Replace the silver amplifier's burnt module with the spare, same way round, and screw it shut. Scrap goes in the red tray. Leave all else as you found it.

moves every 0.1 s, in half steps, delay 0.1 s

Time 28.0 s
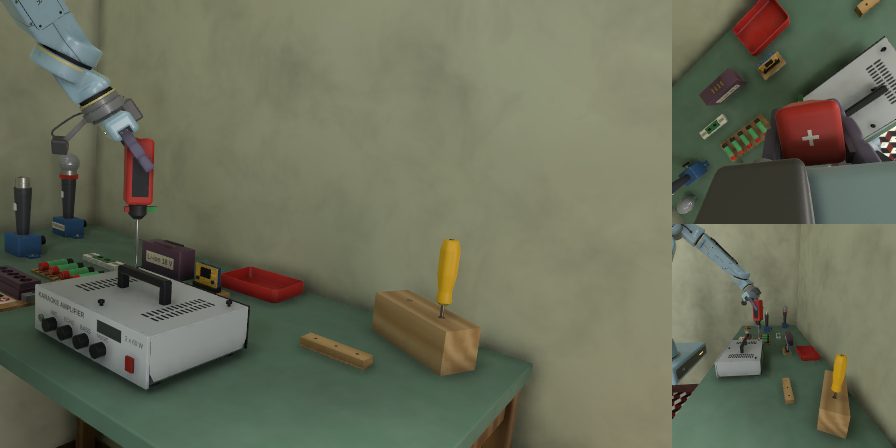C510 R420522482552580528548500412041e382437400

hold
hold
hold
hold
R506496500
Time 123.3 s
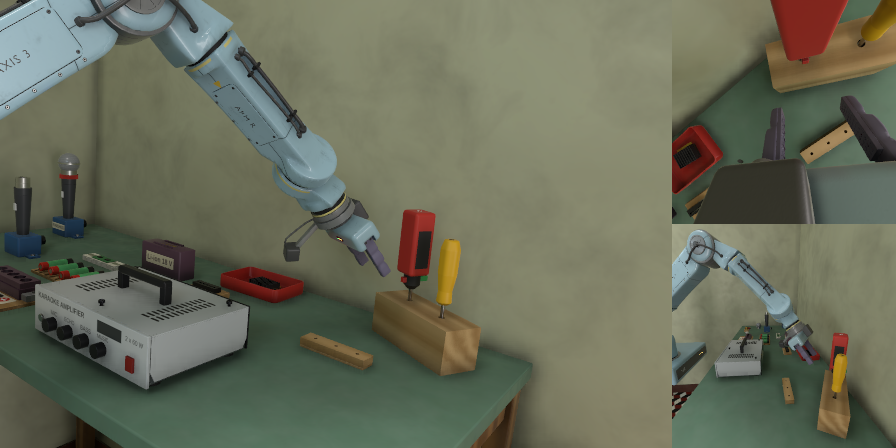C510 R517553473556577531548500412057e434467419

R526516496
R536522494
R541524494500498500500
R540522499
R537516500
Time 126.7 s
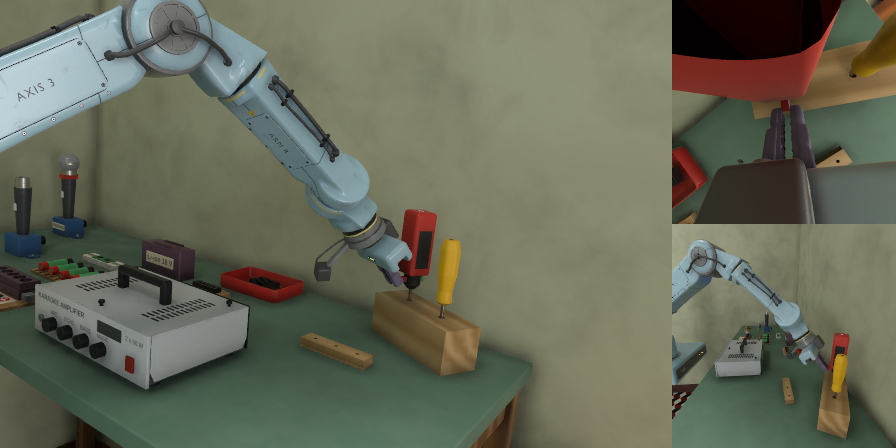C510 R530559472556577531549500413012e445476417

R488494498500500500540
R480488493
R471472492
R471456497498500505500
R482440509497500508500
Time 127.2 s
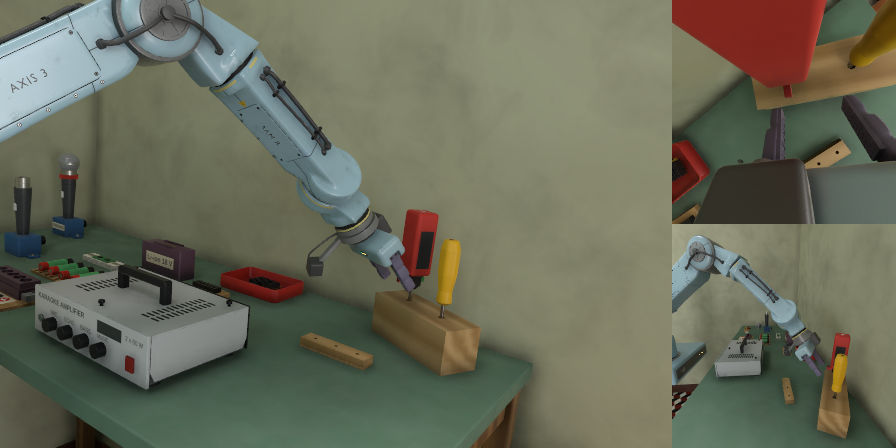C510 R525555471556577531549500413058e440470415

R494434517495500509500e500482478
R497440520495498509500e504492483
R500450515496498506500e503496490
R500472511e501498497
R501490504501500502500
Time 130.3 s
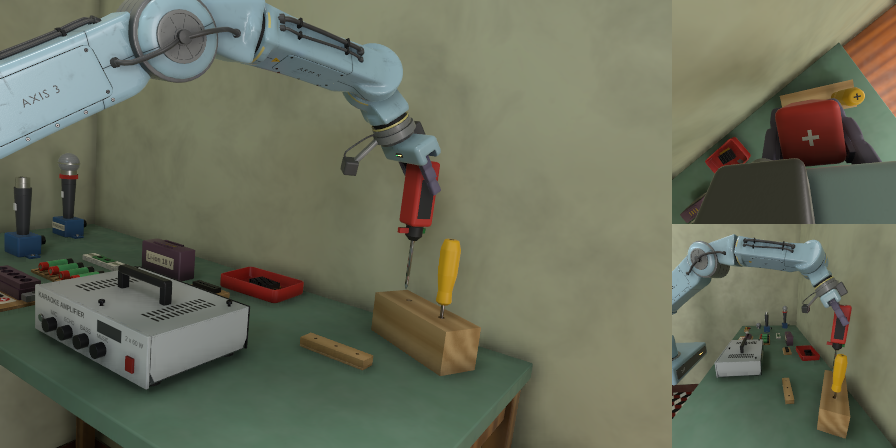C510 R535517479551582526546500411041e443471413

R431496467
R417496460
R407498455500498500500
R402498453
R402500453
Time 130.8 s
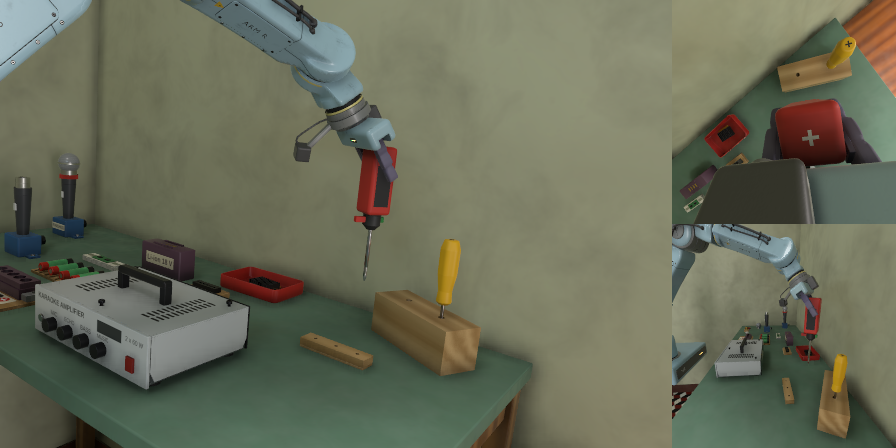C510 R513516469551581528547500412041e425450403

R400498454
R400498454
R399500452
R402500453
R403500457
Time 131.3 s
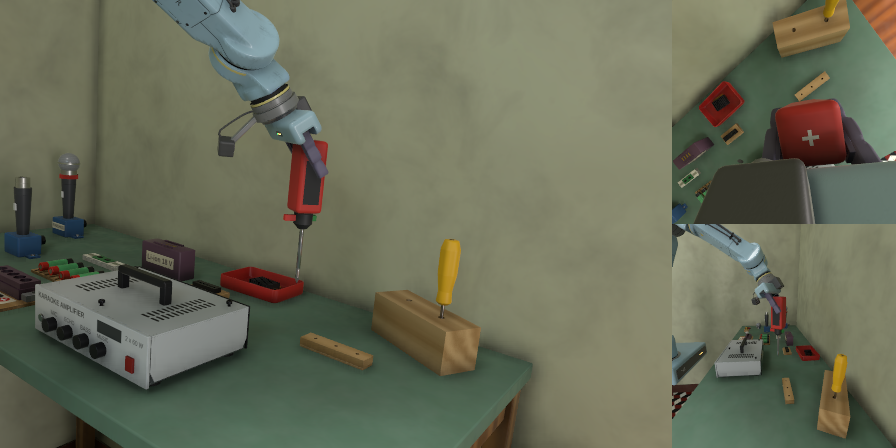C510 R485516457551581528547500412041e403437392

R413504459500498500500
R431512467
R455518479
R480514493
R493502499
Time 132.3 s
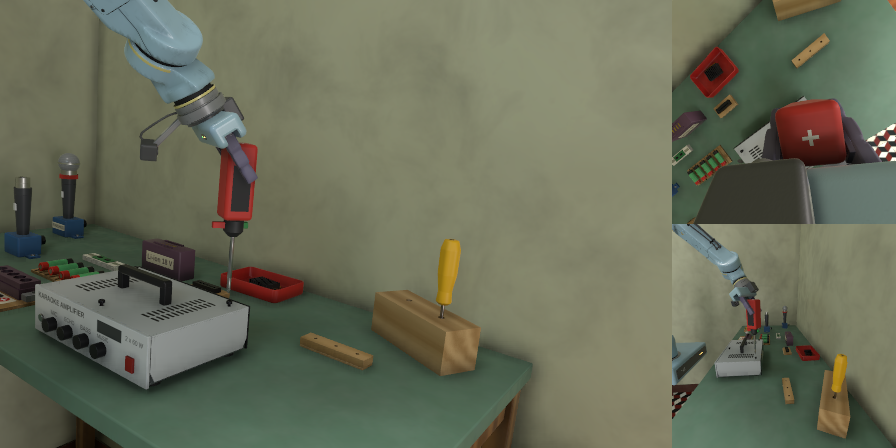C510 R467519449551581528548500412041e394434385

R501510497
R499512498
R500512500
R500512500497500499500
R500514500
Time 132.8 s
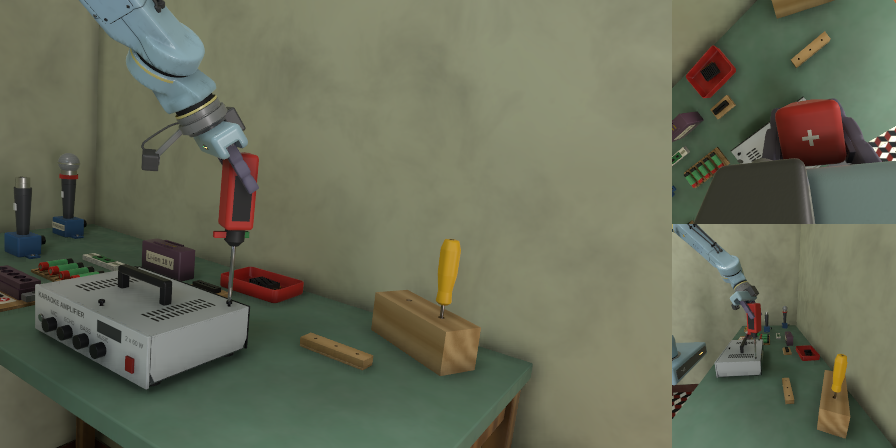C510 R467522449551581528548501412041e394434387

R502514499
hold
R504516499
hold
hold
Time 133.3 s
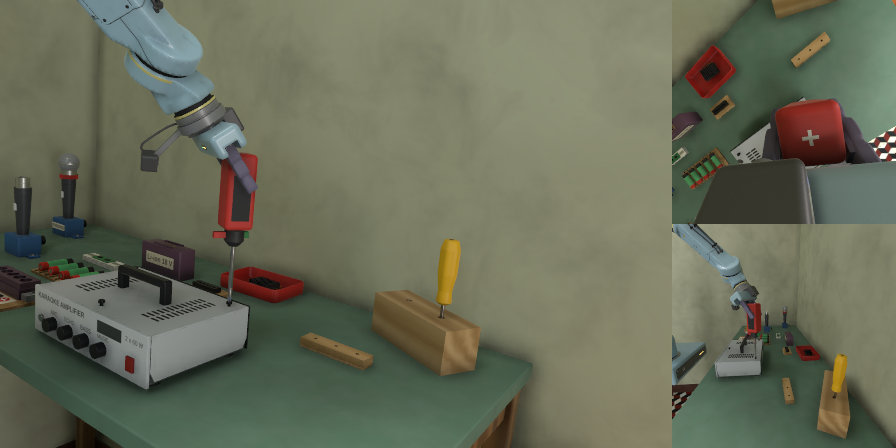C510 R467522449551581528548500412041e394434387

hold
hold
hold
R504516499
hold
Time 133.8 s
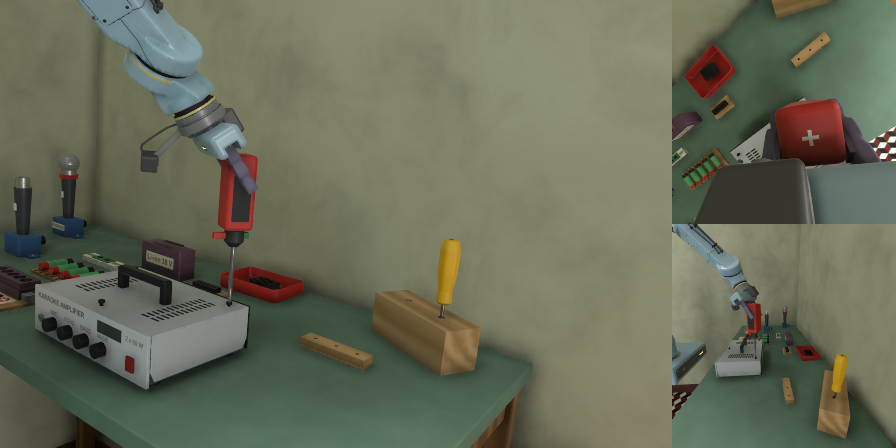C510 R467523449551581528548500412041e394434387

hold
hold
hold
hold
R504516499
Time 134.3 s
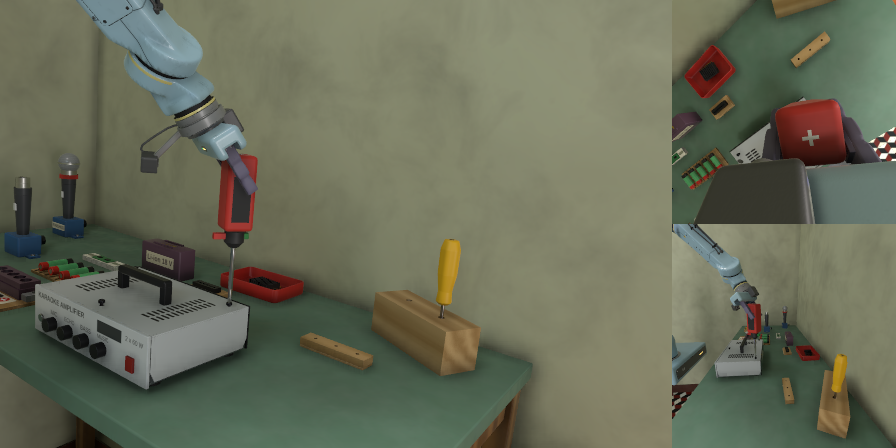C510 R467523449551581528548500412041e394434387

hold
hold
hold
hold
hold
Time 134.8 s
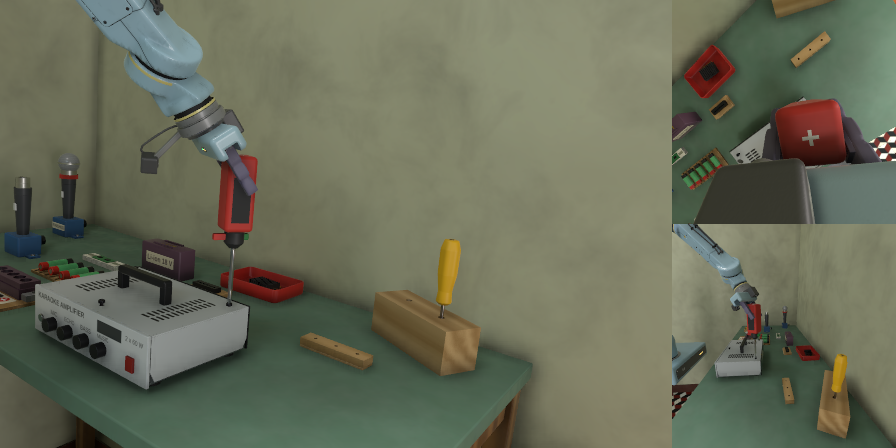C510 R467523450551581528548500412041e394434387

hold
R504514499
hold
R504514499
hold
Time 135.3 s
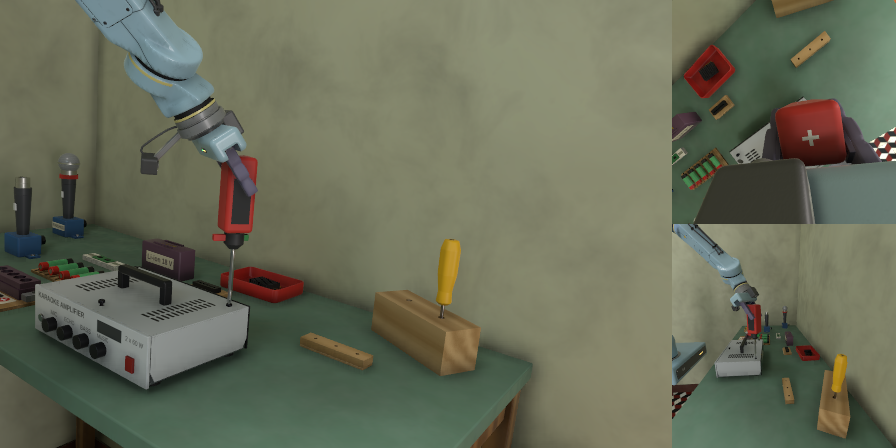C510 R467523450551581528549500413042e395434387

R503514497
hold
hold
hold
hold
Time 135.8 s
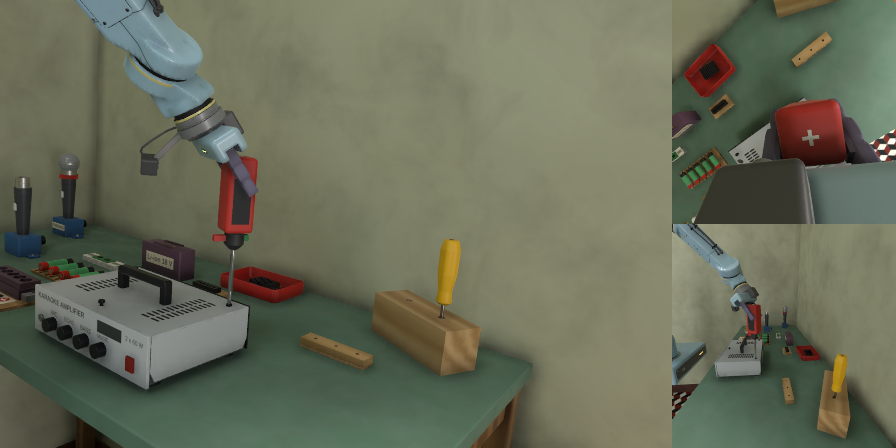C510 R467523449551581529550500413041e395434387

hold
R504514499
hold
hold
R504506499500502500500
R503498497500500500500
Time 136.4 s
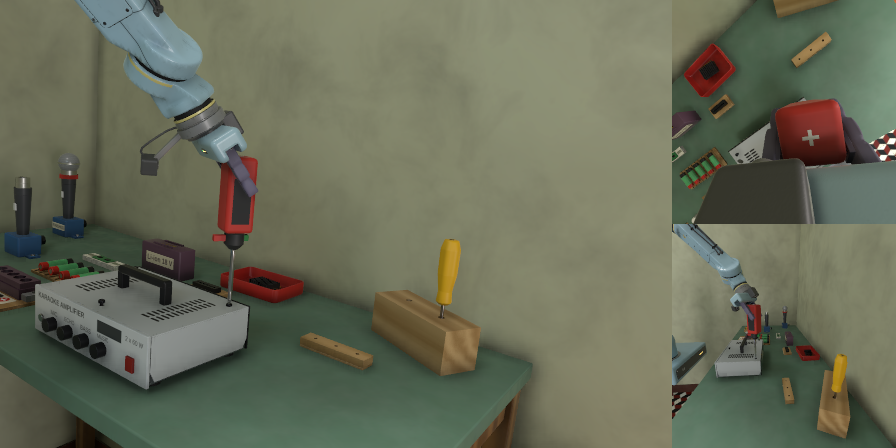C510 R467523450551581529550500413041e395434387

R502492499
R502480499
R500460500
R497438497499502498500
R477438492498502501500
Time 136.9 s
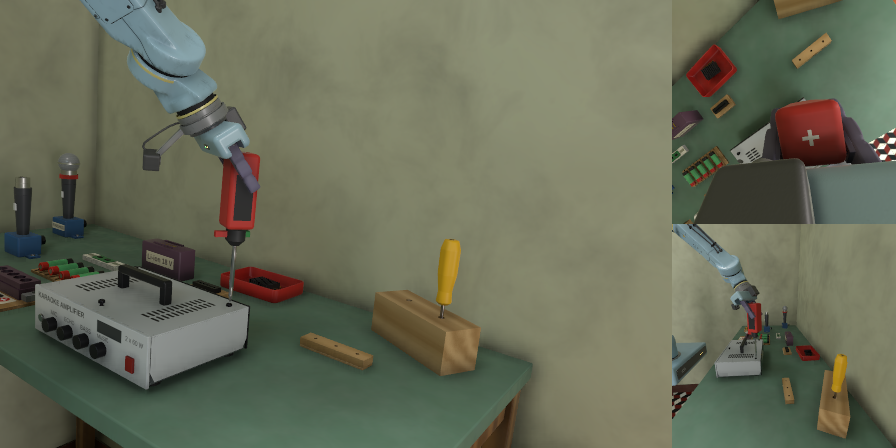C510 R467518449551581529549500413041e393433383

R460442490498502501500
R432460482500502500500
R415486476
R405498473
R403500472
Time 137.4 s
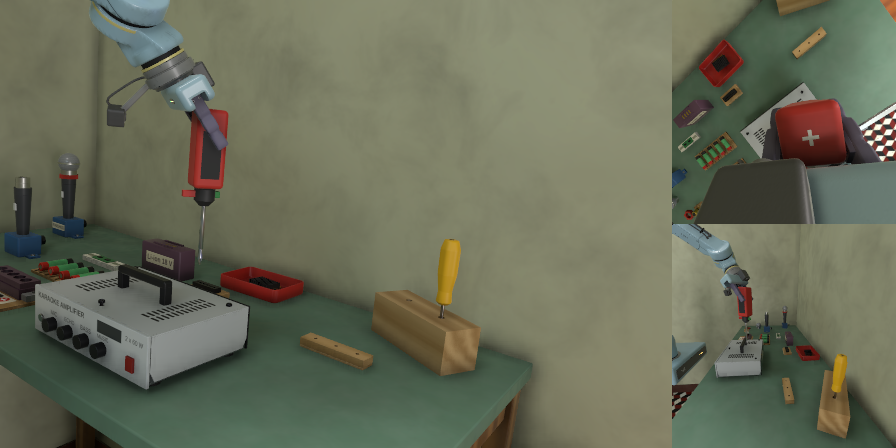C510 R451508445551581528548500412041e381431369

R403504472
R408508474
R426526478
R447544485
R468548491
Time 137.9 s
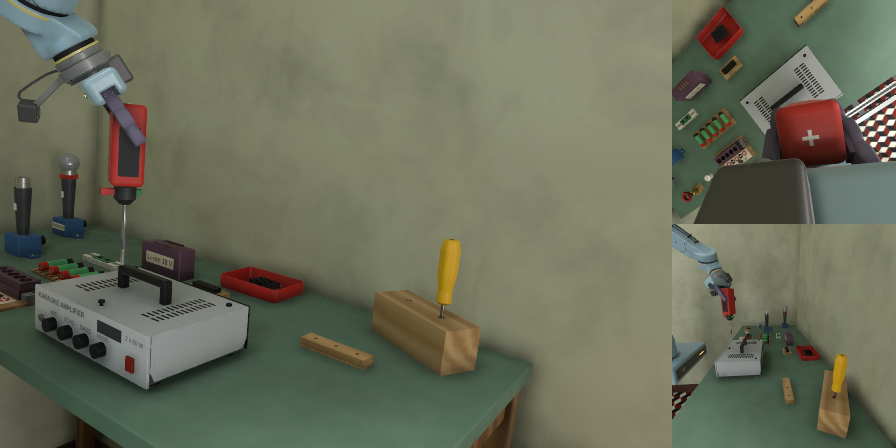C510 R428512439552581528548500412041e373431359

R483540496
R493524499
R497508499
hold
hold
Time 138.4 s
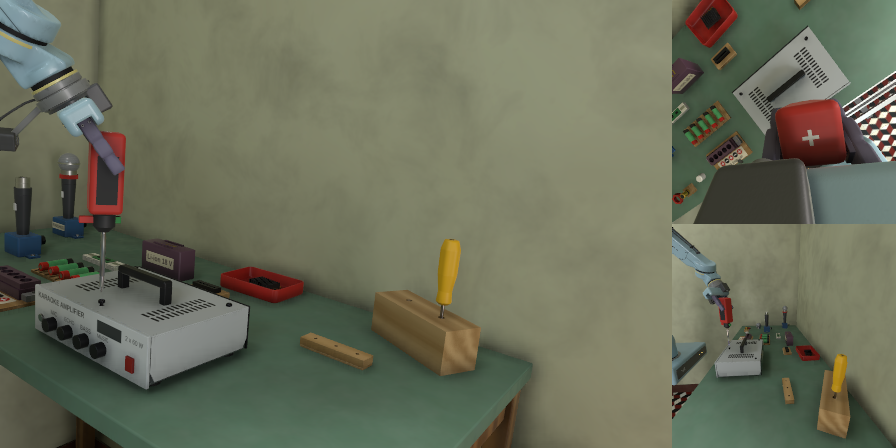C510 R425519438551581528548500412041e374431361

R500504500
R502510499
R503512501
R500512500
R499510498
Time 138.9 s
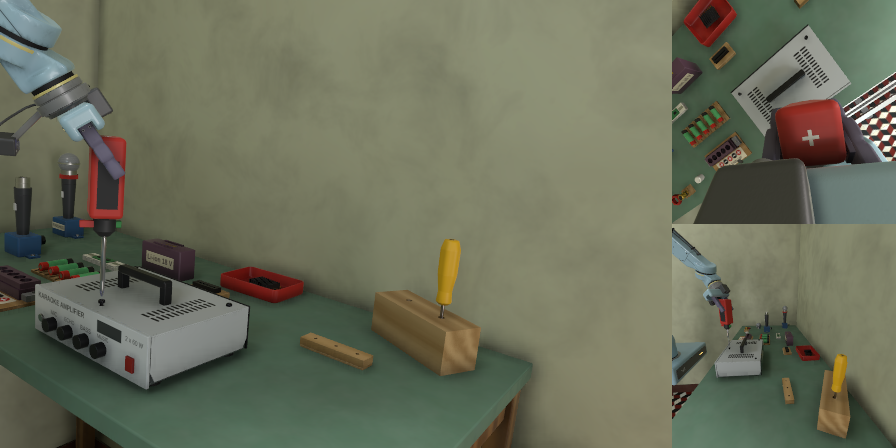C510 R425521438551581528548500412041e375430363

R499510498
R500512500
R500512500
R500514500
R502514499
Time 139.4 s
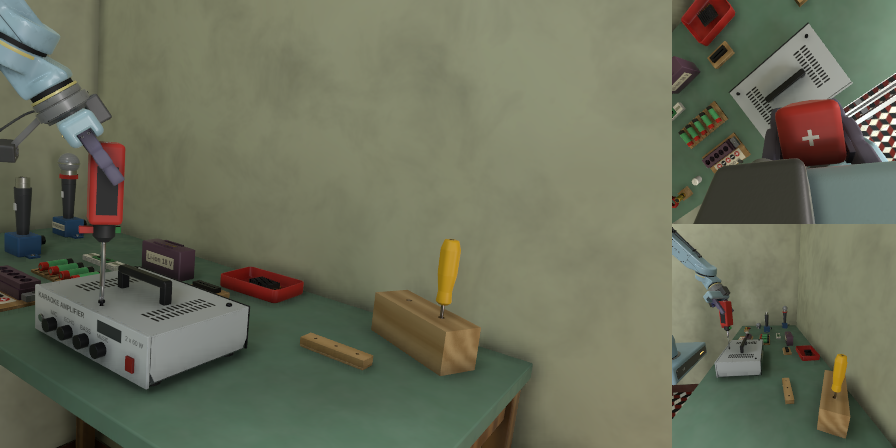C510 R425522438552581528548500412041e375430364

hold
hold
hold
R502514499
hold
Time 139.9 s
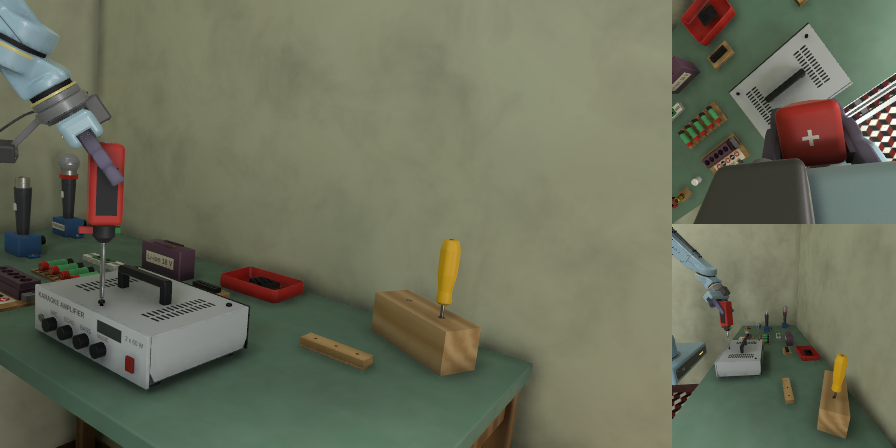C510 R425522438552581528548499412041e375430364

R502514499
hold
R504514499
hold
R502514499
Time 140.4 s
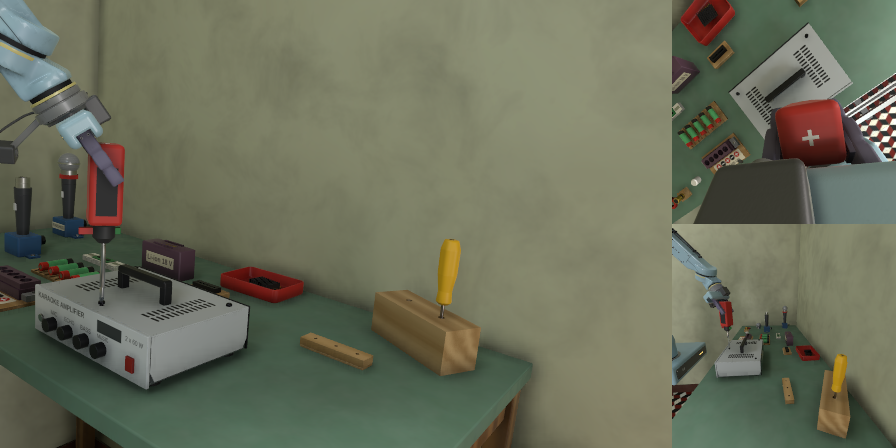C510 R425523438552581528548500412041e375430364

R502514499
hold
hold
R502514499
hold
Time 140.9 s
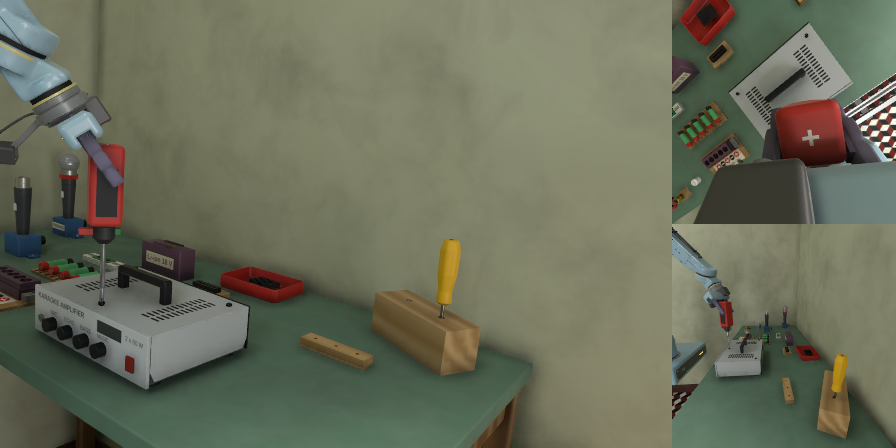C510 R425523438552581528548499412041e375430365

R502514499
hold
hold
R504514499
hold
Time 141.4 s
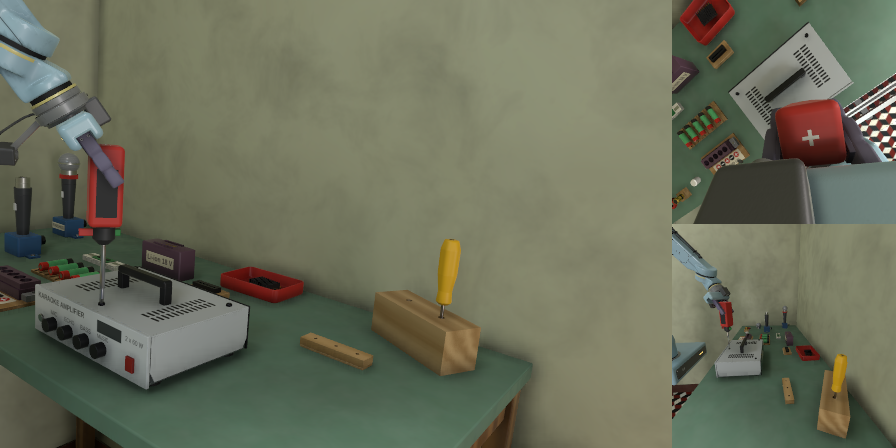C510 R425523438552581528548499413041e376430365

R502514499
hold
hold
hold
hold
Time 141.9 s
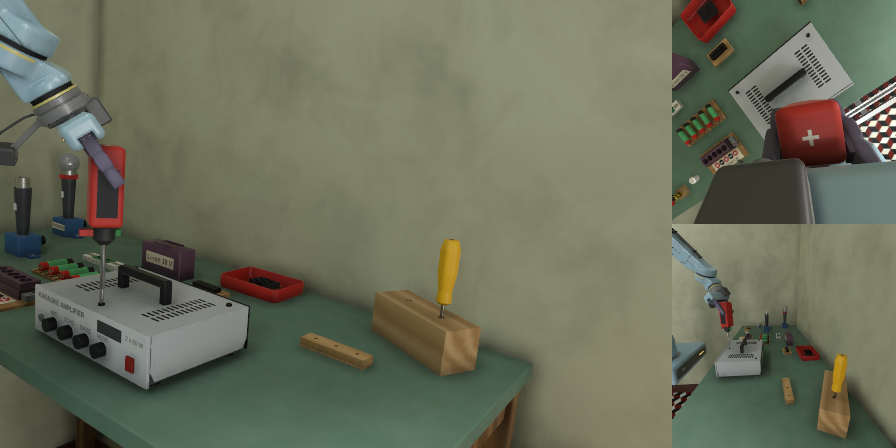C510 R425523438551581529550499413041e376430365

hold
hold
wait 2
R504508499501502502500
R501500497501500502500
R501492497
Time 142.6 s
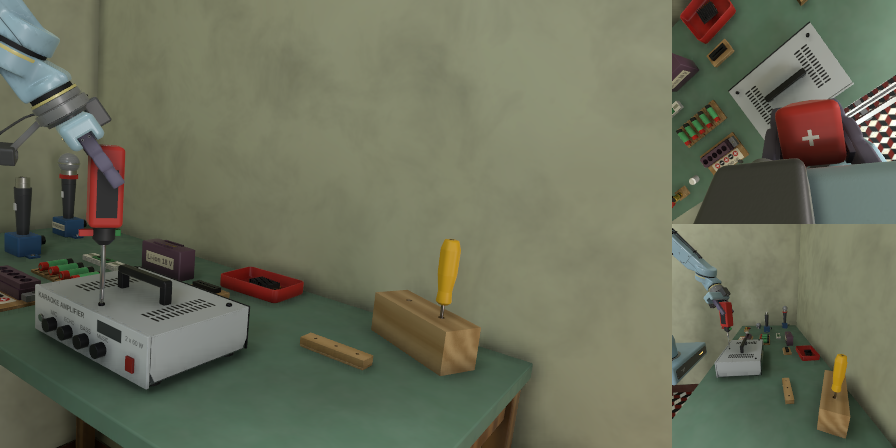C510 R425523438551581529550500413041e375431364

R502482499
R500462500
R497446503499502498500
R497440520500502500500
R495440543500502500500
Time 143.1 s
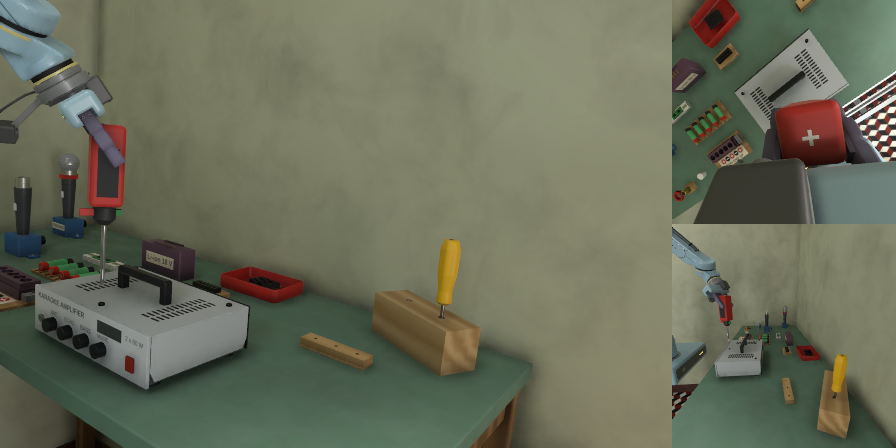C510 R425513440551581528549500413041e373431359

R491460570
R489486591
R489500601
R487500598500500500500
R487500596
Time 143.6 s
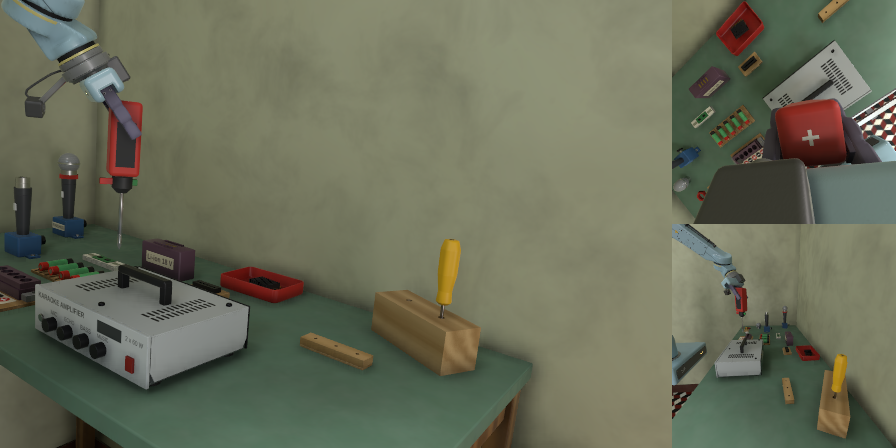C510 R423508463551581528548500412041e381431377

R487508596
R492526576
R495542552
R497546529
R497538514
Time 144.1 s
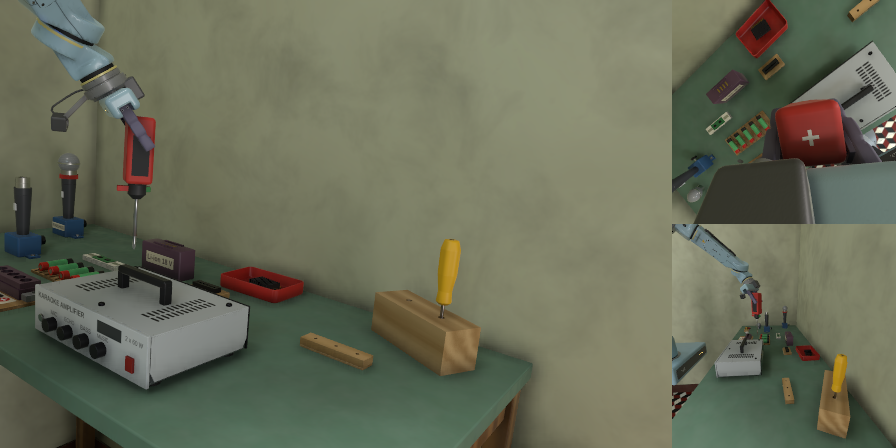C510 R421516481551581528548500412041e387435395

R497522503e510506515
hold
hold
hold
R502504499
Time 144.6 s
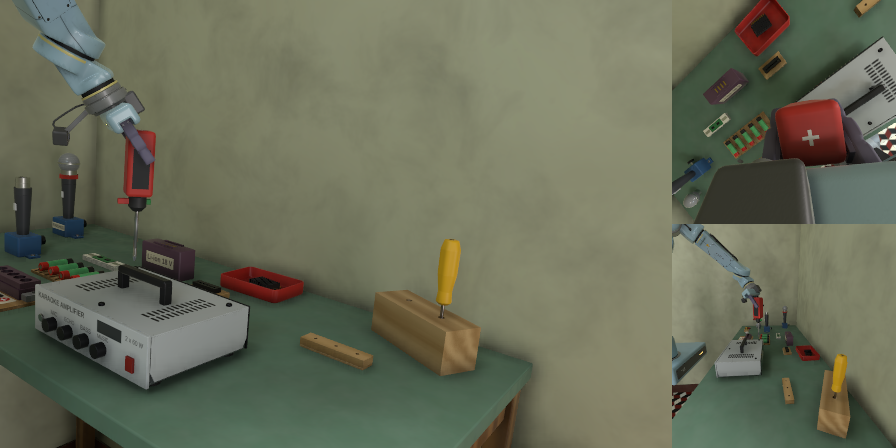C510 R420519482551581528548500412041e389436397

R504510499
R502512499
R499510498
R499510498
R500510500
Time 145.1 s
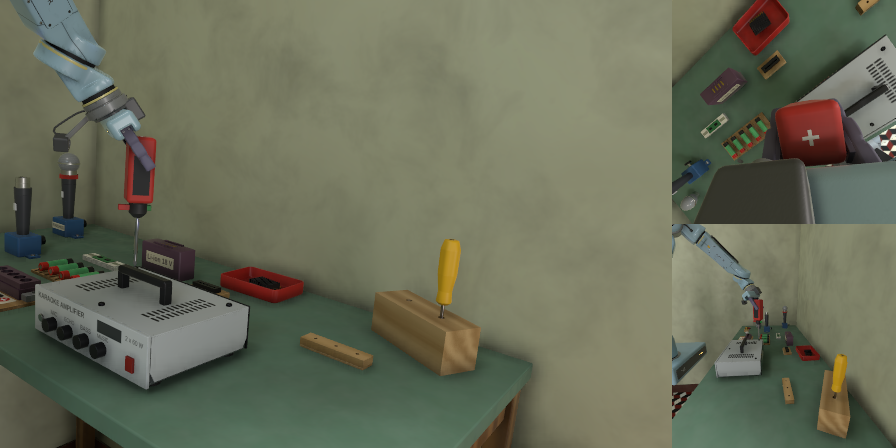C510 R421522482551581528548500412041e389437398

R498512501
R500516500
R502518499
R502518499
hold
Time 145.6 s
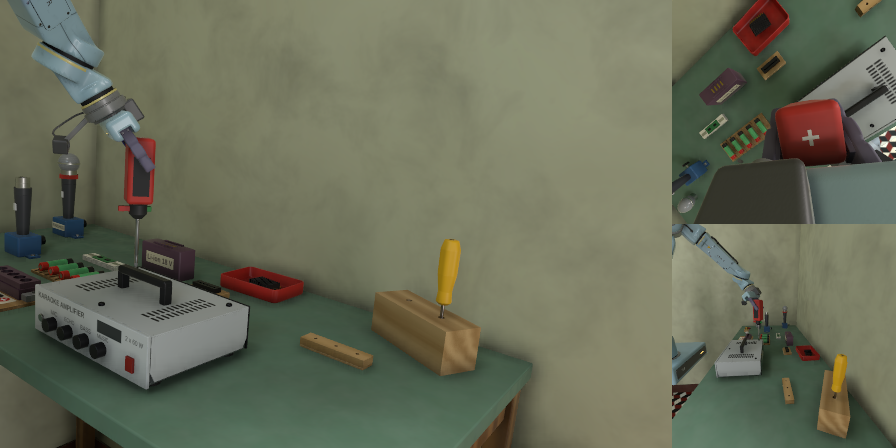C510 R421522482552581528548500412041e389437399

hold
hold
R502518499
hold
R502518499
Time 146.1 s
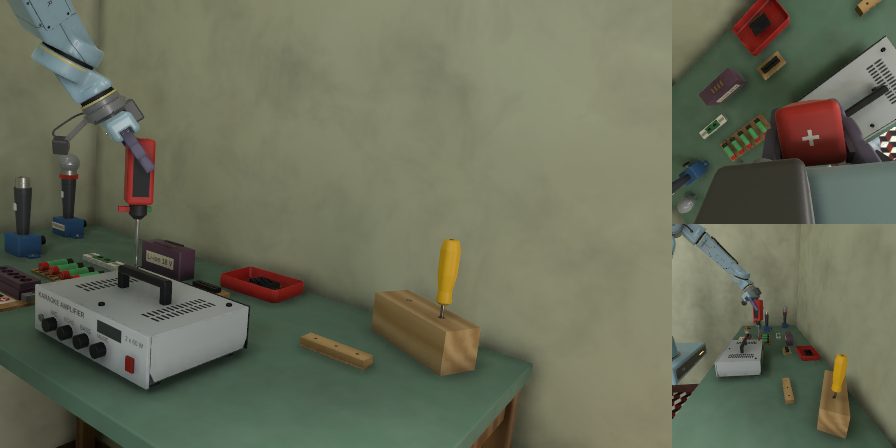C510 R421522482552581528548500412041e389437399

hold
hold
R502518499
hold
hold
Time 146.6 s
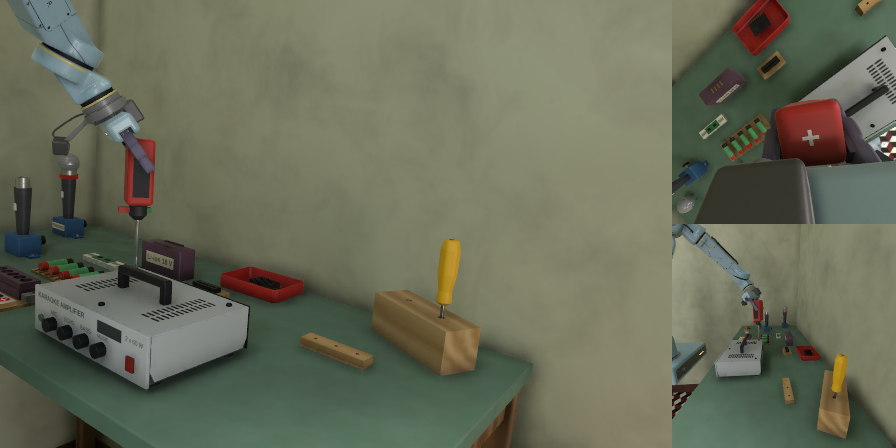C510 R421523482552581529548500412041e389437399

R503518501
hold
R502518499
hold
hold
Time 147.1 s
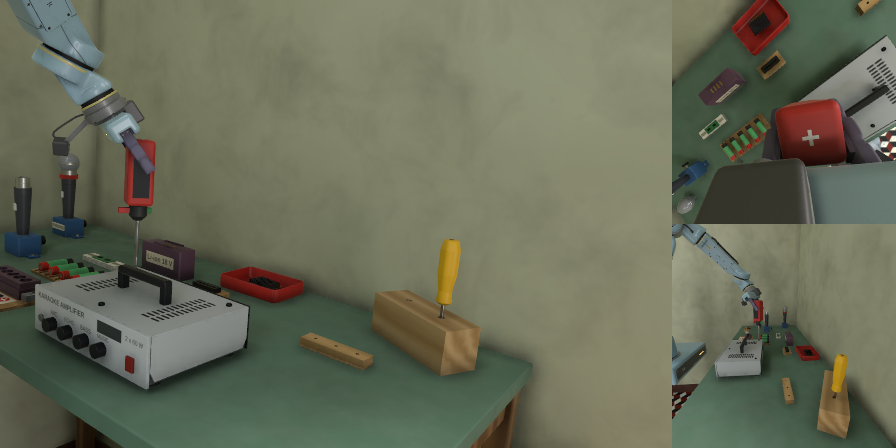C510 R421523482552581529548500412041e389437399

hold
R502518499
hold
hold
hold
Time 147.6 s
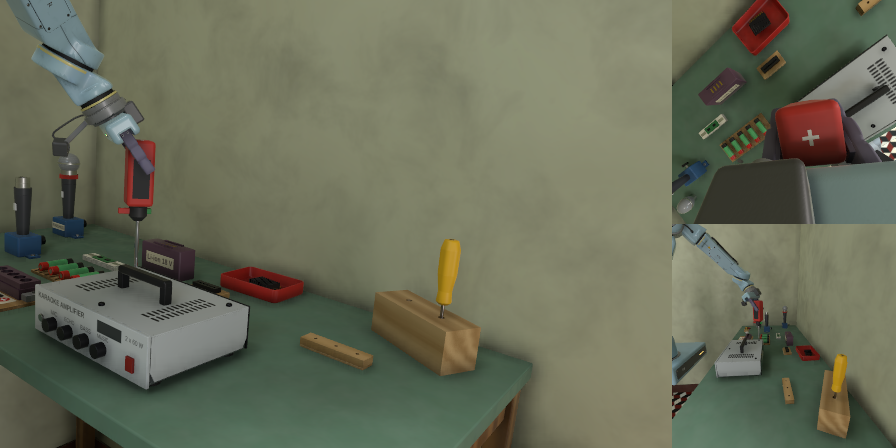C510 R421523482552581529548500412041e389437399

R502518499
hold
hold
hold
R502516499498504501500
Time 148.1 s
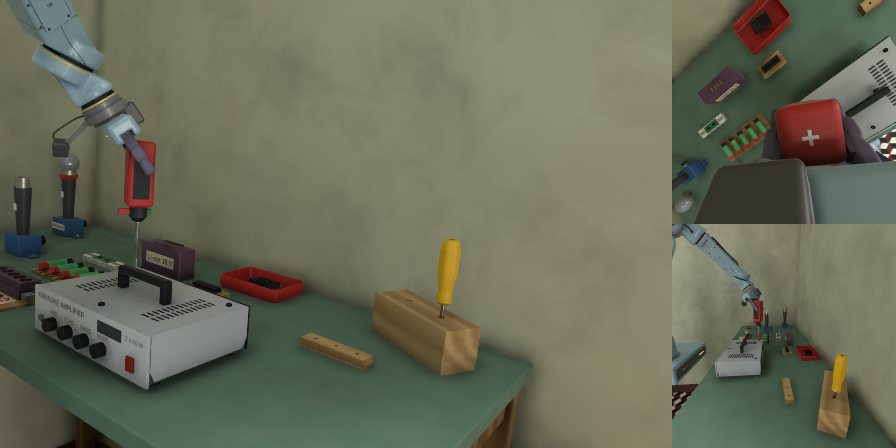C510 R421523482551581530550500413041e389437399

hold
hold
hold
hold
R502510499499502503500
R502502499499500503500
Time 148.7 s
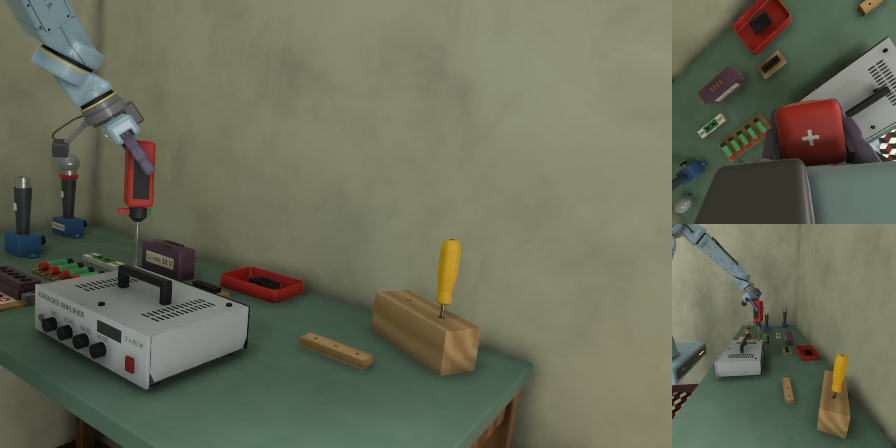C510 R421523482551581529550500413041e389437399

R502494499
R502484499
R506464500
R518448497500504500500
R554466500500504500500
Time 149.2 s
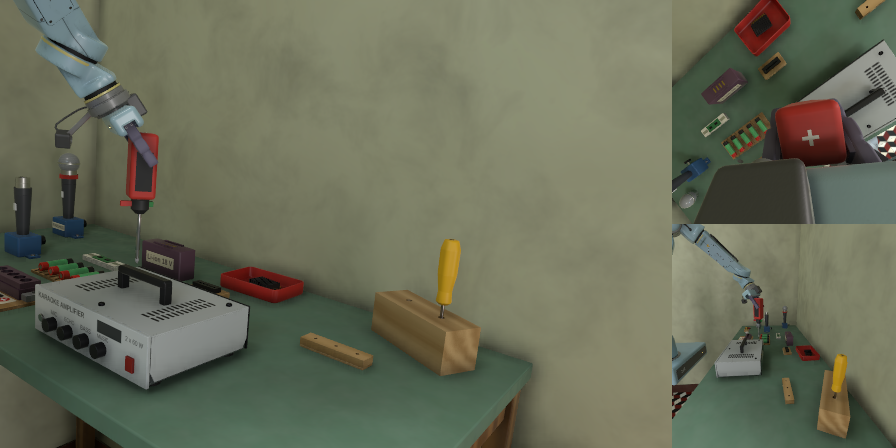C510 R423517482551581528549500413041e389436396

R589488501
R604498502
R603498500
R604498502
R604498502
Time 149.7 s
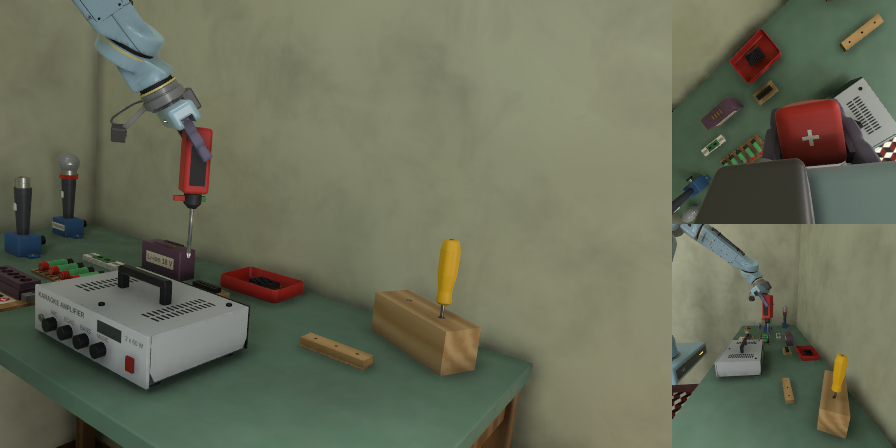C510 R449516482551581528548500412041e398438398

R603498500
R603498500
R603500500
R606500501e565528511
R602498502
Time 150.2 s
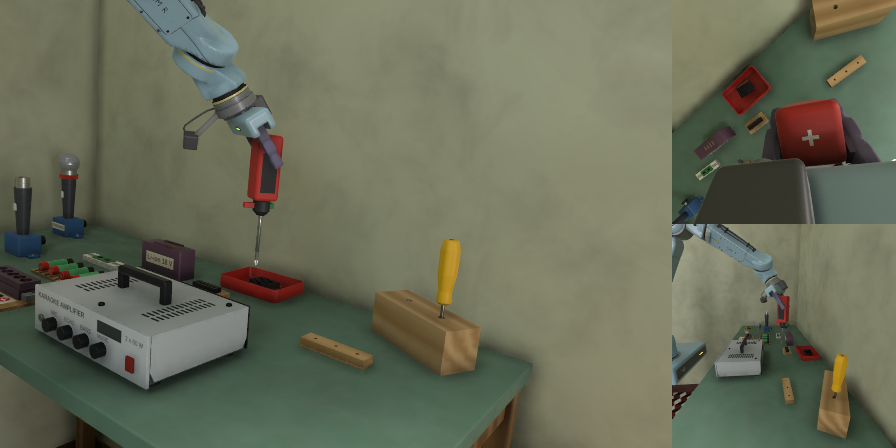C510 R478516481551581528548500412041e413444402

R603498500
R602498502
R602498502
R604498502
R604498502
